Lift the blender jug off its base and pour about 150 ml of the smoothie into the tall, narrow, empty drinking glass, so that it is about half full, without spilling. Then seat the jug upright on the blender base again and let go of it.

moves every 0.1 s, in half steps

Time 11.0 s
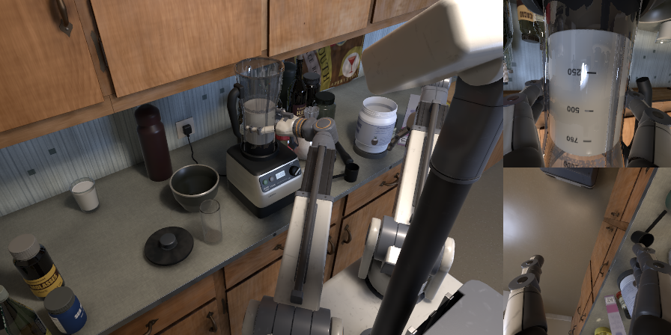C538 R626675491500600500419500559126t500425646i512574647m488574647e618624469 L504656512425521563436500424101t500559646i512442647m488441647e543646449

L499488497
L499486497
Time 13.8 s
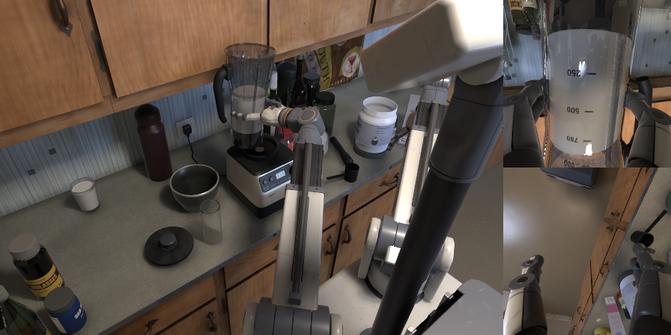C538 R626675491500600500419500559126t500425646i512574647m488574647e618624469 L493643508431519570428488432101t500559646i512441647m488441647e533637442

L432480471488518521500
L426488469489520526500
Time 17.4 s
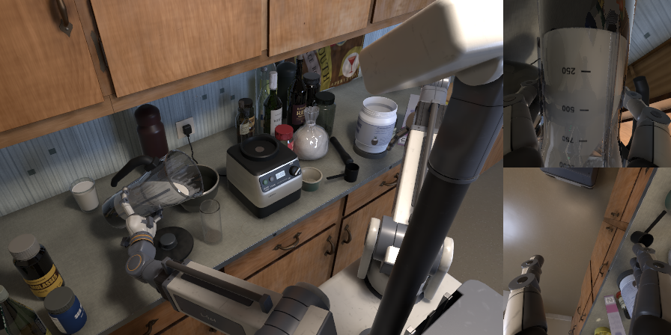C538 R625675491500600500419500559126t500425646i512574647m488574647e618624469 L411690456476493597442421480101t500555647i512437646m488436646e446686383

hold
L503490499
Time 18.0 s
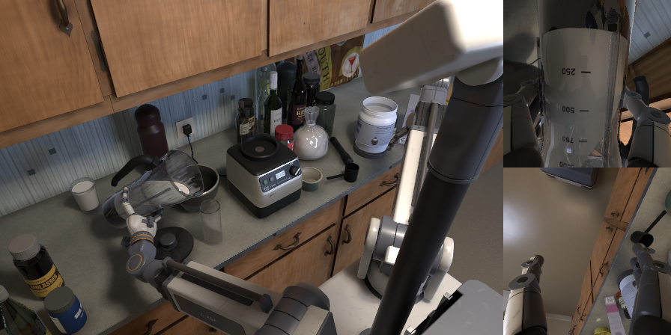C538 R625675491500600500419500559126t500425646i512574647m488574647e618624469 L412690456476492597443421479101t500555647i512437646m488436646e446686383

L505494498502500505500
L505494498502500507500
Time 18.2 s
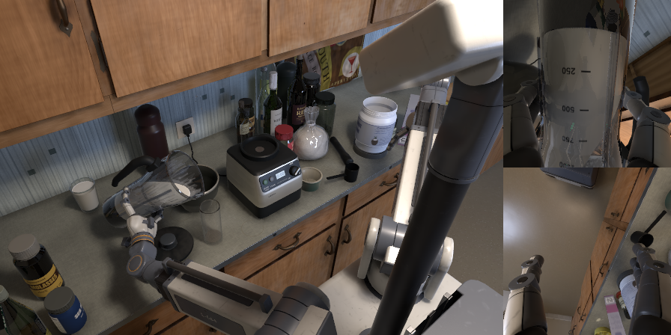C538 R625675491500600500419500559126t500425646i512574647m488574647e618624469 L412690456476491597444420479101t500555647i512437646m488436646e446687383

L507494498501500509500
L507494498500498511500
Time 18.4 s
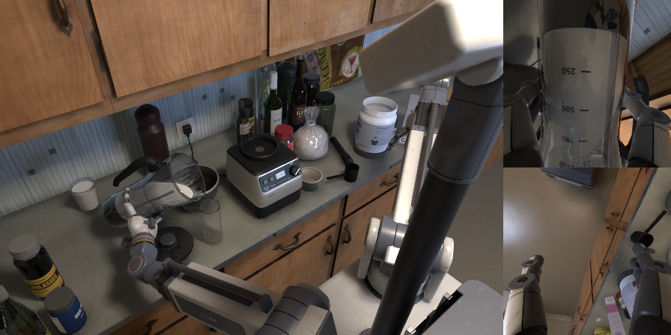C538 R625675491500600500419500559126t500425646i512574647m488574647e618624469 L412691456476491597447418479101t500555647i512437646m488436646e446688383

L510496497502498511500
L510498497502500511500
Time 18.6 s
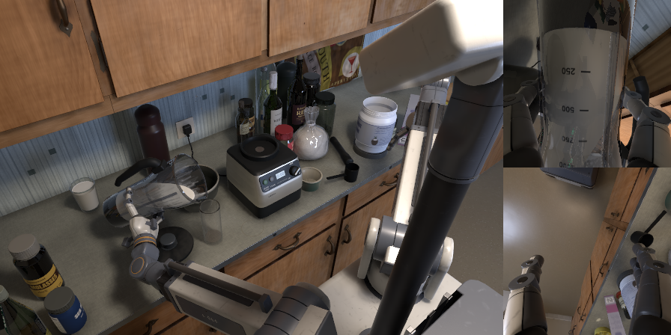C538 R625675491500600500419500559126t500425646i512574647m488574647e618624469 L413691456476489596451416478101t500554647i512437646m488436646e447689383

L507498498500500511500
L507494498501500509500
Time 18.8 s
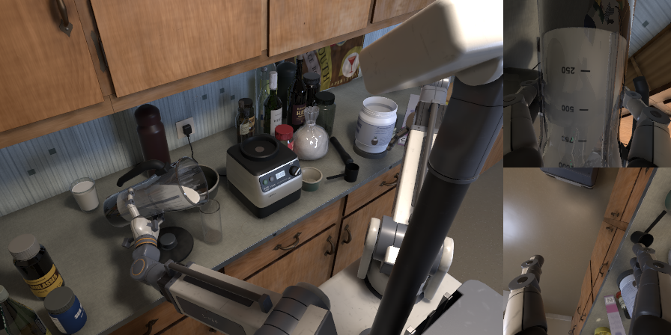C538 R625675491500600500419500559126t500425646i512574647m488574647e618624469 L414692456476488596454414478101t500554647i512437646m488436646e447690383

L507492498502500507500
L505492498502500505500
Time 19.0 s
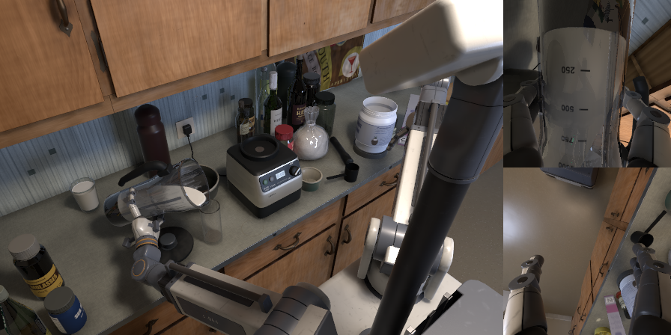C538 R625675491500600500419500559126t500425646i512574647m488574647e618624469 L414692456477487596457413478101t500554647i512437646m488436646e448690383

L503492497501500503500
L503490499501500503500
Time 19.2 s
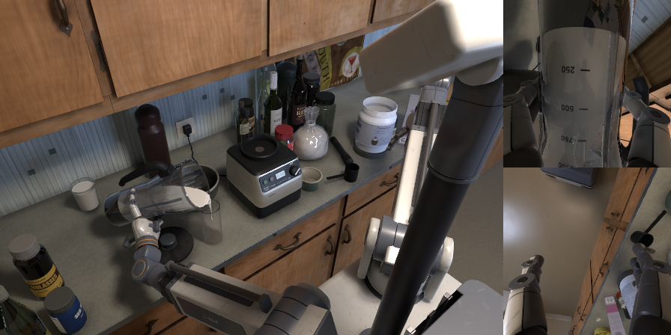C538 R625675491500600500419500559126t500425646i512574647m488574647e618624469 L414692456477487596457412478101t500554647i512436646m488436646e448691383

L501488498
L501488498
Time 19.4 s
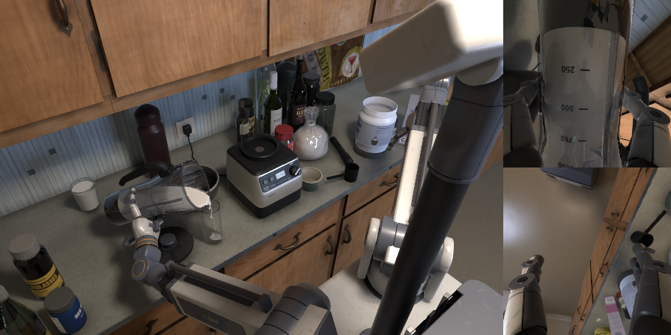C538 R625675491500600500419500559126t500425646i512574647m488574647e618624469 L414692456477487596458412478101t500554647i512436646m488436646e448691383

L501488496500500500500
L503486497499500502500
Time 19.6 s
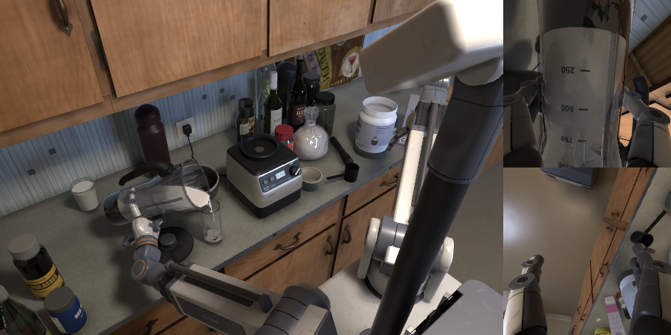C538 R625675491500600500419500559126t500425646i512574647m488574647e618624469 L414691456477487596459412478101t500554647i512436646m488436646e447690383

hold
L503488499502500501500
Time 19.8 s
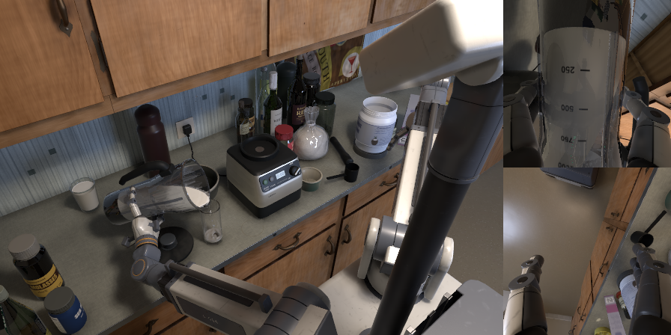C538 R625675491500600500419500559126t500425646i512574647m488574647e618624469 L414691456477487596459411478101t500554647i512436646m488436646e448690383

hold
hold
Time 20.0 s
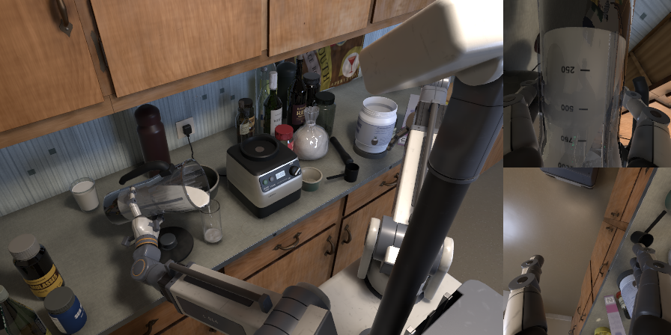C538 R625675491500600500419500559126t500425646i512574647m488574647e618624469 L414691456477486596460411478101t500554647i512436646m488436646e448690383

hold
hold
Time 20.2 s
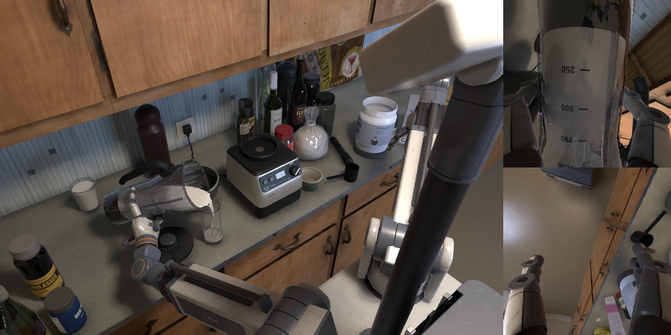C538 R625675491500600500419500559126t500425646i512574647m488574647e618624469 L414691456477486596460411478101t500554647i512436646m488436646e448690383

L501490498
hold
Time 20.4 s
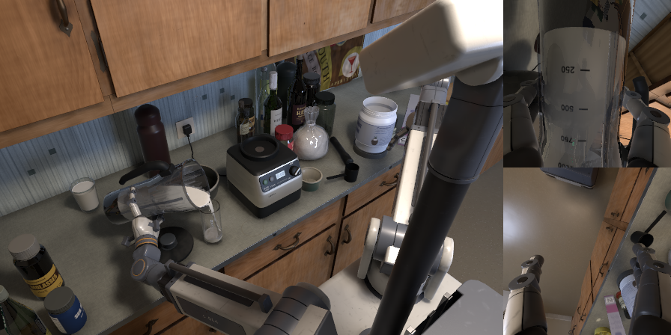C538 R625675491500600500419500559126t500425646i512574647m488574647e618624469 L414691456477486596460411478101t500554647i512436646m488436646e447690383

hold
L503490497
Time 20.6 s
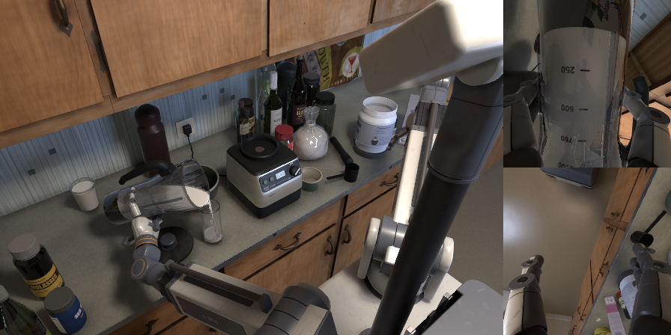C538 R625675491500600500419500559126t500425646i512574647m488574647e618624469 L414691456477486596460411478101t500554647i512436646m488436646e447690383

hold
hold
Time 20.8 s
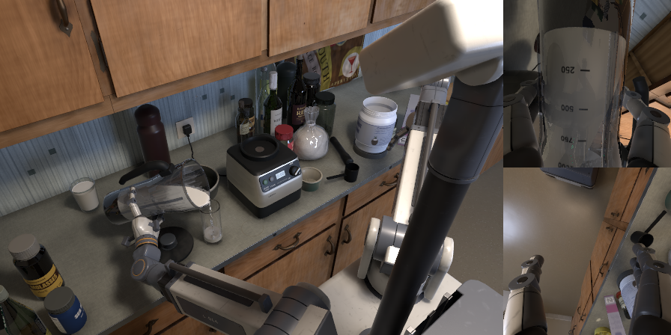C538 R625675491500600500419500559126t500425646i512574647m488574647e618624469 L414691456477486596459411478101t500554647i512436646m488436646e448690383

L501490498
L501488498502500501500
